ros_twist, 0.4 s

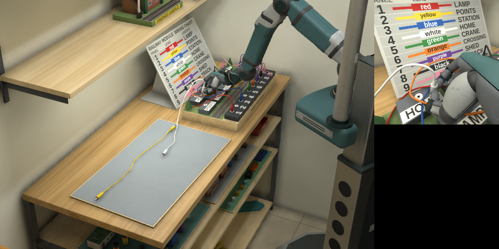R 633 251 905, 28 63 -72, 93 -36 4, 1, tips 17 34 106, 19 56 108, 7 44 65. Base. Camera -1200 1541 2102, 71 -47 -52, -55 -84 0

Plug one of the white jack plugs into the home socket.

twist: {linear: {x: 0.005, y: 0.032, z: 0.000}, angular: {x: 0.00, y: 0.00, z: 0.05}}
gripper: {position: 0.000}
thumb: {thumb_x: 0.000, thumb_y: 0.000, thumb_z: 0.000}
index: {index_x: 0.000, index_y: 0.000, index_z: 0.000}
middle: {middle_x: 0.000, middle_y: 0.000, middle_z: 0.000}
cmd_vel: {linear: {x: 0.000, y: 0.000}, angular: {z: 0.000}}
